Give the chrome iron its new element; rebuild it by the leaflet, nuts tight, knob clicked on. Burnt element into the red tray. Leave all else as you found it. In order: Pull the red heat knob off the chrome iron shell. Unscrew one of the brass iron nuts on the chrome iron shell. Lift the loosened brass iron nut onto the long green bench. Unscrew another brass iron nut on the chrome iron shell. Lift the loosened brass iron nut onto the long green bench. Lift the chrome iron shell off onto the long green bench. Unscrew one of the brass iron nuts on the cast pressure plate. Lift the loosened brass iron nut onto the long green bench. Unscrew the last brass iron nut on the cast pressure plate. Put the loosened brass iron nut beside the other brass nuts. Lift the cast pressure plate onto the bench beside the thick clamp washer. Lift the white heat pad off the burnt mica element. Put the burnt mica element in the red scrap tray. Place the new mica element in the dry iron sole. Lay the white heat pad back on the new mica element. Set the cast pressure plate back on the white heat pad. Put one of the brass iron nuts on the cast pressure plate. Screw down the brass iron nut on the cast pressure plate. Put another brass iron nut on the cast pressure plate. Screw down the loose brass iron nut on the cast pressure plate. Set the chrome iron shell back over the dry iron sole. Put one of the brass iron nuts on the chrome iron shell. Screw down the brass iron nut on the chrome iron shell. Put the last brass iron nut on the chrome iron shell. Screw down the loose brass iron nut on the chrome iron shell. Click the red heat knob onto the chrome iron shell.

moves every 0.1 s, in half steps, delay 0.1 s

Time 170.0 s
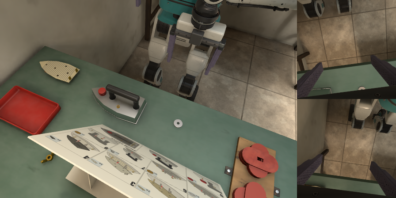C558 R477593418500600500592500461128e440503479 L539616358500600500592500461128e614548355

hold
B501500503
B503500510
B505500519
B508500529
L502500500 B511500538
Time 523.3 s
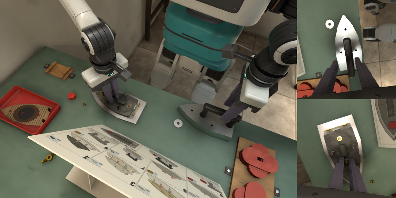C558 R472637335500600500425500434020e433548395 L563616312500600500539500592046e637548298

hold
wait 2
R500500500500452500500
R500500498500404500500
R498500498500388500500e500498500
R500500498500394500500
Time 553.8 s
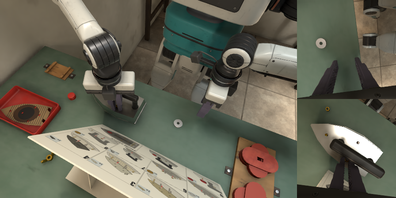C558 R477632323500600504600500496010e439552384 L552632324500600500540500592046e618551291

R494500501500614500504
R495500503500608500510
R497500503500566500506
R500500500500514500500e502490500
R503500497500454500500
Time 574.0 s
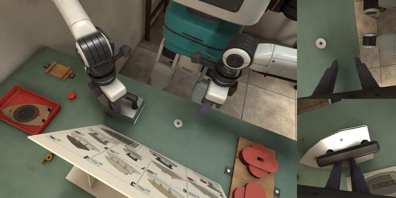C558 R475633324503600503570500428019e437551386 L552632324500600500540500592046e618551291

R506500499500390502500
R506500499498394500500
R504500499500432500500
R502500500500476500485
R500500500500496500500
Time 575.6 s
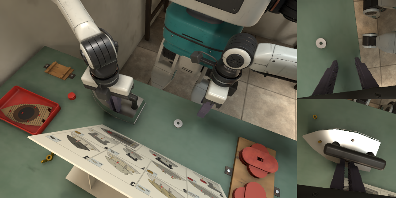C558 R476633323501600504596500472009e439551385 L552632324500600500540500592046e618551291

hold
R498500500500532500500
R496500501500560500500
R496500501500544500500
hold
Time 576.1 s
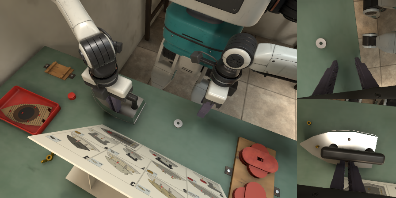C558 R476633323502600503587500451009e438551385 L552632324500600500540500592046e618551291

hold
hold
R498500500500532500500
R496500501500560500500
R496500501500544500500
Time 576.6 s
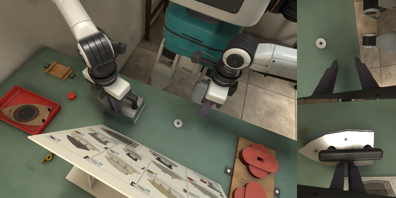C558 R476633323503600503578500437009e438551386 L552632324500600500540500592046e618551291

hold
hold
hold
R498500500500500502510
R498500500500500502506
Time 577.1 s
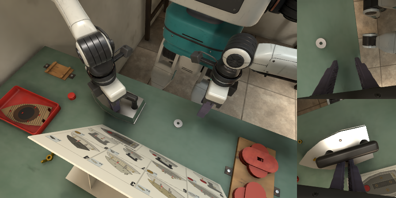C558 R476633324504600503564500423009e437551386 L552632324500600500540500592046e618551291

hold
hold
R500500500
R502500500500498500500
R502500500500472500500
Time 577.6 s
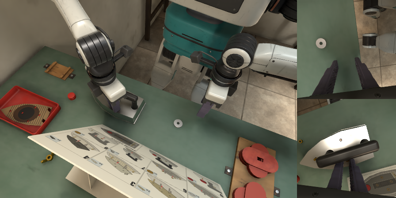C558 R475633324503600503564500423015e437551386 L552632324500600500540500592046e618551291

R503500497500426500500
R505500497500396500500e508498488
R507500496500388500500
R506500499500412500500
R502500500500456500500
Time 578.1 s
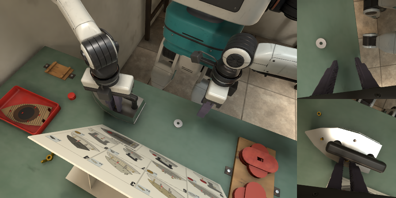C558 R477633323500600504599500489015e439551384 L552632324500600500540500592046e618551291

R500500500500488500485
hold
hold
hold
hold
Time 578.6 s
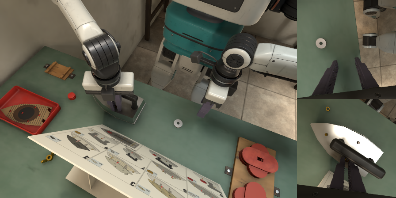C558 R477633323500600504600500501010e439552384 L552632324500600500540500592046e618551291

hold
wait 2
R498500500500532500500
R496500501500560500500
R496500501500544500500
hold
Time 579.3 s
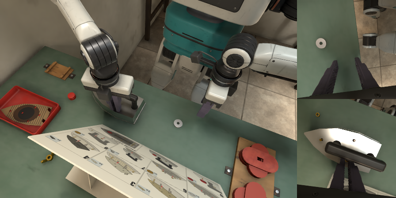C558 R476633323501600504597500474009e439552384 L552632324500600500540500592046e618551291

hold
R498500500500534500500
R496500501500560500500
R496500501500544500500
hold
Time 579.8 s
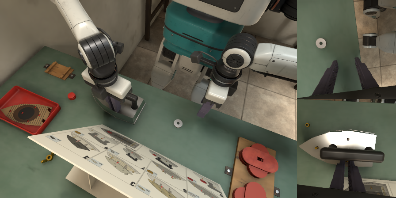C558 R476633323502600503585500448010e438552385 L552632324500600500540500592046e618551291

hold
hold
R498500502500534500500e499488504
R497500503500560500500
R498500502500544500500
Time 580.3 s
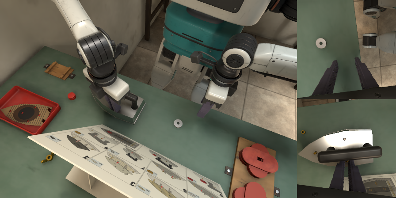C558 R476633323503600503574500432010e438551386 L552632324500600500540500592046e618551291

hold
hold
hold
R500500500500500500510
R500500500500500500505
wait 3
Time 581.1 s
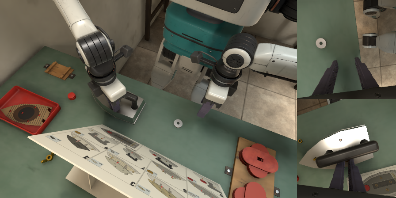C558 R476633324503600502564500423014e438550386 L552632324500600500540500592046e618551291

hold
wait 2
R500480500
R500460500
R500448500
R500446500
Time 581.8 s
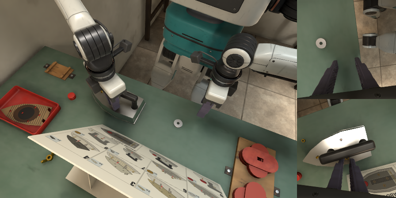C558 R476627324503600502564500423015e437548387 L552632324500600500540500592046e618551291

R500444500
R499446504500500500505
R492450518500494502500
R480462539498484502500
R467482566497472503500
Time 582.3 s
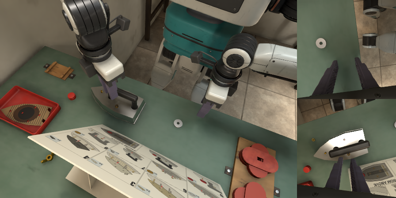C558 R474613326502600502567500426020e437542390 L552632324500600500540500592046e618551291

R456506589497466503500
R456530591497466503500e460516597
R463554582497468503500e469522591
R466584571497472503500
R470604562498476502500
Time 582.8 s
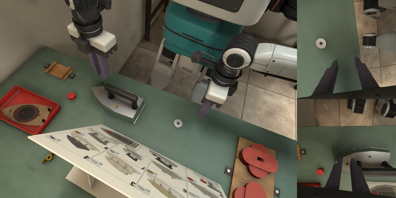C558 R464620348500600497586499449020e427545413 L552632324500600500540500592046e618551291

R478590548500482502500
R484562532500488502500
R493532516500494502500
hold
hold
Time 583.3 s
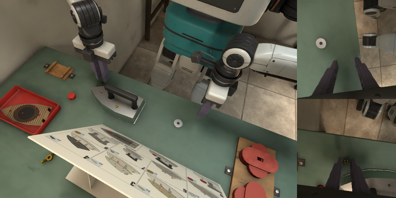C558 R459638358499600496592500461020e424554424 L552632324500600500540500592046e618551291

hold
R500516502
R498532502498500500480
R498524500
R500508500500500500500
hold
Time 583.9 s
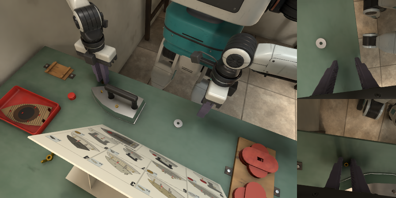C558 R459642358498600496592500461020e424556424 L552632324500600500540500592046e618551291

hold
hold
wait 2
R500496500
R502486500
R512462491500494500500
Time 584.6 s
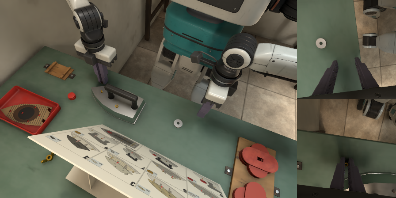C558 R459641358498600496592500461009e424556424 L552632324500600500540500592046e618551291

R526438478500486500500
R548426459502474500500e509458445
R565422443502466500500
R574420437500462500500
R573428439500462500500
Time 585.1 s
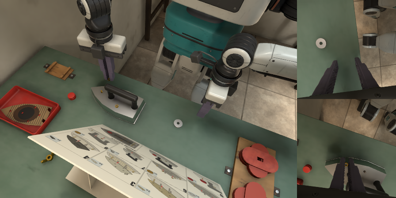C558 R471623348499600496598500481009e426548413 L552632324500600500540500592046e618551291

R557456453500470500500
R538490467500480498500
R517530484498490498500
R505556495
R500562500
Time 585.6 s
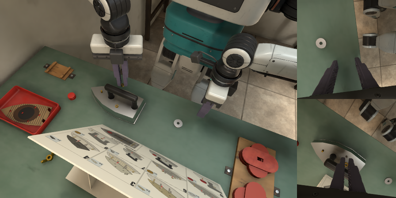C558 R482620338500600496600500502009e432544397 L552632324500600500540500592046e618551291

R500554500500500500500e501516494
R500532502e501508496
R500510500
hold
hold
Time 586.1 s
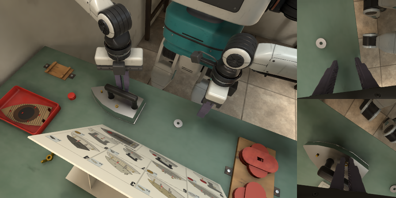C558 R482629339500600496600500502009e432549396 L552632324500600500540500592046e618551291

R500502500
R498506500
R498514500
R500516498
R500510498
hold
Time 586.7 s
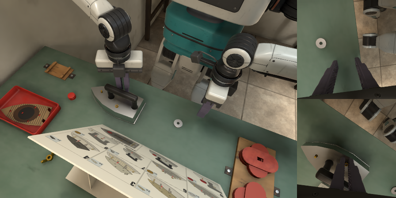C558 R482632339501600496600499502009e432550396 L552632324500600500540500592046e618551291

hold
R500502498500550500500
R503502497500600500500
R503502497500618500500e511492483
R503502495500610500510
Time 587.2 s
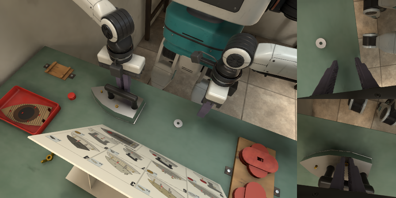C558 R483632338498600496590500456009e433550394 L552632324500600500540500592046e618551291

R501502496500568500506
R500502498500524500500
hold
hold
hold
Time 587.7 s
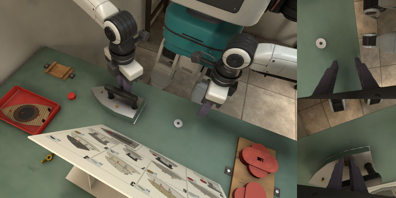C558 R484632338497600498564500423015e434549392 L552632324500600500540500592046e618551291

R500498500500492500500
R498498502500452500500
R495500503500408500500
R495500503500388500500
R494500501500392500492
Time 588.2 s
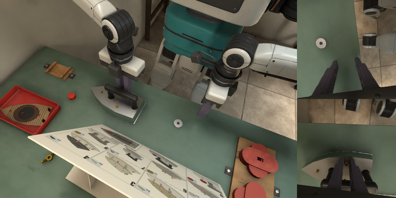C558 R483632338499600496592500461015e433550394 L552632324500600500540500592046e618551291

R496500501500432500500e497496507
R498500500500476500500
R500500500
R500500500500508500500
R502500500500550500500
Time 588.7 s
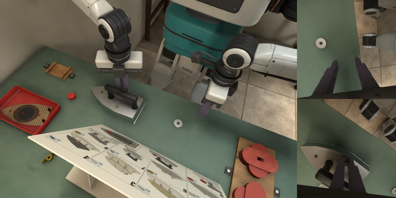C558 R482632338500600496600500501009e432550396 L552632324500600500540500592046e618551291

R503500497500594500497
R503500497500614500497
R503500495500608500506
R502500498500566500500
R500500498500514500500
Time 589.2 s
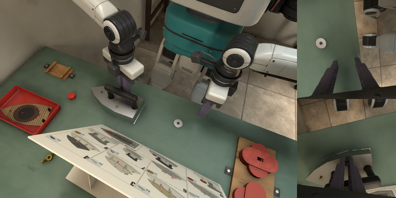C558 R484632338497600497568500426009e434550393 L552632324500600500540500592046e618551291

R498500500500454500500e495494507
R497500503500408500500
R495500503500388500500
R495500503500392500492
R498500500500432500500
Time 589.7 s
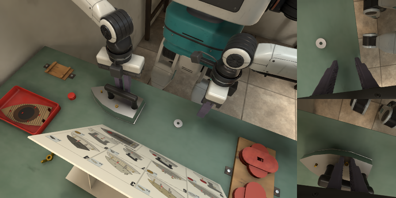C558 R482632338499600496598500481015e433550395 L552632324500600500540500592046e618551291

R500500500500476500500
hold
hold
hold
R500500500500510500496
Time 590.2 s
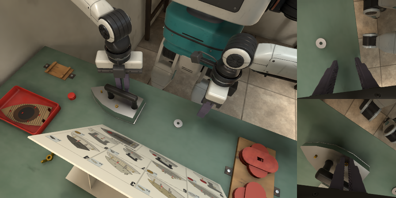C558 R482632338500600496600500502010e432551395 L552632324500600500540500592046e618551291

R502500500500550500500e503492495
R504500499500592500504
R503500497500612500500
R503500497500608500510
R502500498500568500506
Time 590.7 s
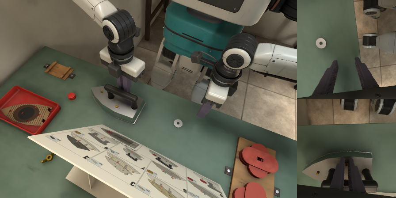C558 R483632338497600497578500437018e433550393 L552632324500600500540500592046e618551291

R502500500500514500500
R498500500500454500500e499494504
R497500503500408500500
R495500503500388500500
R494500501500392500492
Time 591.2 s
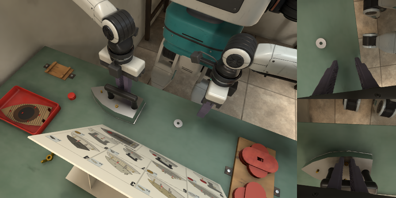C558 R483632338498600496592500461015e433550394 L552632324500600500540500592046e618551291

R498500500500432500500
R498500500500476500500
hold
R500500500500508500496
R502500500500550500500e505492493
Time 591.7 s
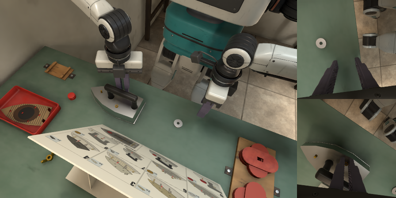C558 R482632338500600496600500501010e432551396 L552632324500600500540500592046e618551291

R504500499500594500500
R505500497500614500500
R505500497500608500510
R503500497500566498506
R502500500500514498500
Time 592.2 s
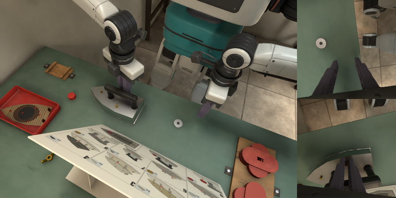C558 R483632338496600497567501426009e434550392 L552632324500600500540500592046e618551291

R498500502500454500500e499494504
R497500503500406500500
R495500503500388500500
R494500501500392500492
R496500501500432500500
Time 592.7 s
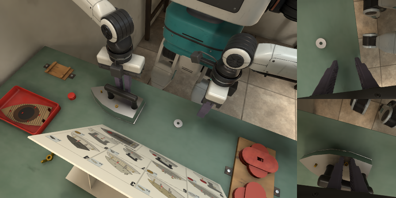C558 R483632338499600496598500481011e433550395 L552632324500600500540500592046e618551291

R498500500500476500500
hold
R500500500500508500500
R502500500500550500496e505492493
R504500499500594500500
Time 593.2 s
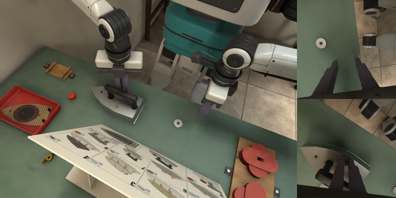C558 R482632338500600496600500494010e432551396 L552632324500600500540500592046e618551291

R505500497500614500500
R505500497500608500510
R503500497500566500505
R502500498500522498500
hold
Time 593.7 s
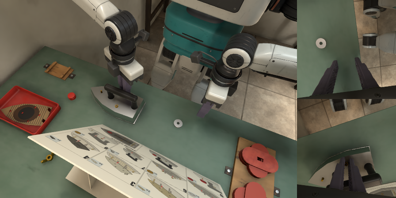C558 R483632338496600498564500424010e434550392 L552632324500600500540500592046e618551291

hold
hold
hold
R497500503500450500500e497494507
R495500505500402502500
R495500505500386502500
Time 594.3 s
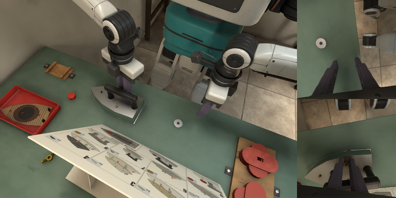C558 R483632338498600497582500443015e433550393 L552632324500600500540500592046e618551291

R494500501500392500492
R496500499500432500500
R498500500500476500500
hold
hold
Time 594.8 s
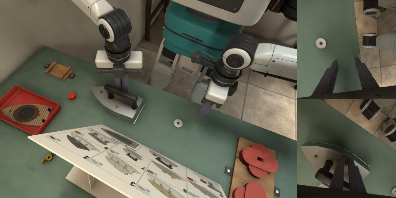C558 R482632338500600496600500502011e432551396 L552632324500600500540500592046e618551291

hold
R500500500500508500500
R502500500500550500490e505492493
R504500499500594500500
R503500497500612500500
R503500497500608500510
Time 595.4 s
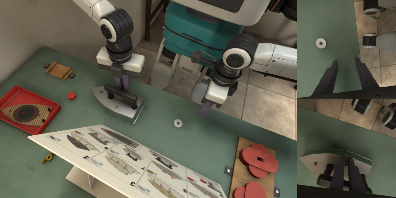C558 R483632338498600496594500466010e433550394 L552632324500600500540500592046e618551291

R502500498500568500505
R500500500500514500500
R498500502500454500500e499496504
R497500503500406500500
R495500503500386500500
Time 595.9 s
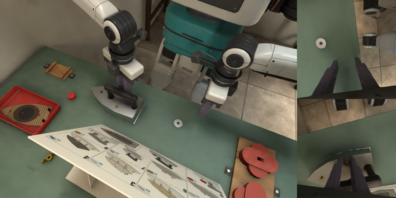C558 R483632338497600497576500435019e434550393 L552632324500600500540500592046e618551291

R494500501500392500492
R498500500500434500500
R498500500500476500500
hold
R500500500500510500497e502492498
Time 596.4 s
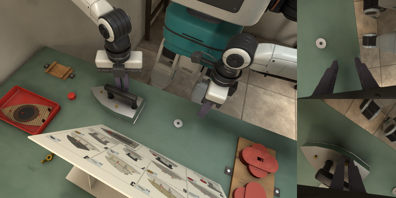C558 R482632339500600496600500502009e432551396 L552632324500600500540500592046e618551291

R502500500502550500497e506490490
R504500499502594500497
R505500497500614502497
R505500495500608502506
R503500497500566500500
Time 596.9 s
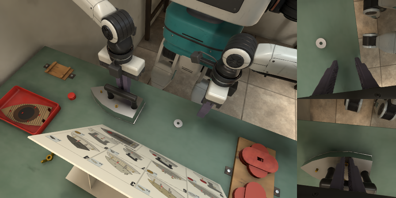C558 R483632338497600497584501446009e433550393 L552632324500600500540500592046e618551291

R500500498498514498500
R498500500500454498500
R497500505500408500500e494498511
R495502503500388500500
R494500501500392500492
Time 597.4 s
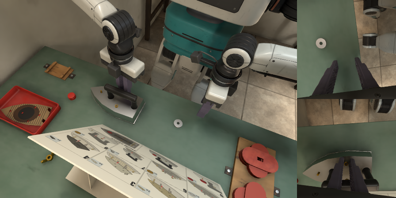C558 R483632338498600497587500452015e433550394 L552632324500600500540500592046e618551291

R496500501500432500500
R500500500500476500500
hold
hold
R500500500
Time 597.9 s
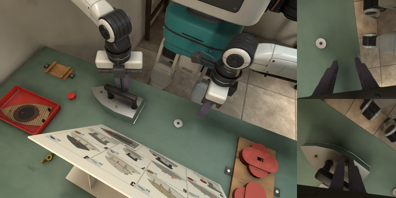C558 R482632338500600496600500502010e432551395 L552632324500600500540500592046e618551291

R500500500500508500497
R502500500500550500497e505494493
R504500499500594500497
R505500497500612500497
R505500497500608500506
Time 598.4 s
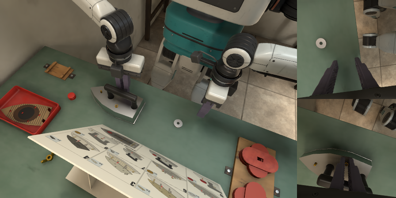C558 R483632338498600496594500466009e433550394 L552632324500600500540500592046e618551291

R503500497500568500500
R502500500500514500500
R498500500498454498500e494494511
R497500503500406498500
R495500503500386500500
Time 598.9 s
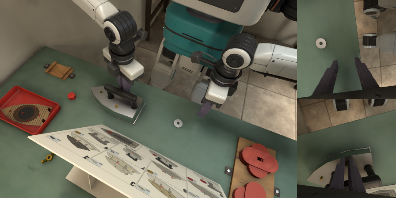C558 R483632338497600497576500435009e434550393 L552632324500600500540500592046e618551291

R494500501500392500492
R496500501500434500500
R498500500500476500500
R500500500
hold
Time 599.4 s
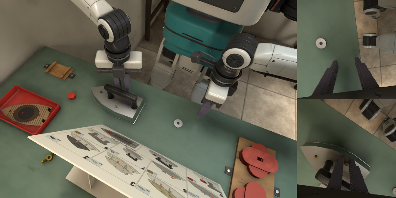C558 R482632338500600496600500502015e432551396 L552632324500600500540500592046e618551291

hold
R500500500500510500500
R502500500500550500496e505494493
R504500499500594500500
R505500497500612500500
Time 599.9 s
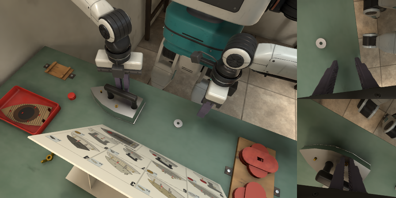C558 R482632338499600496599500486010e432550395 L552632324500600500540500592046e618551291

R505500497500608500510e507496486
R503500497500566500505
R502500500500514500500
R498500500500454498500
R495500503500408498500
